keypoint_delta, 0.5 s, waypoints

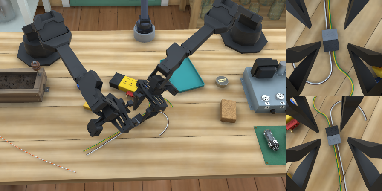R -27 893 602, 47 83 31, 51 4 -86, 57. L 5 912 637, -40 87 -29, -51 5 86, 57. Camera 1737, 1 78 62, 100 -2 0

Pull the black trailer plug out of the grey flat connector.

R508529508497502498501499500 L503512494495498498498501500
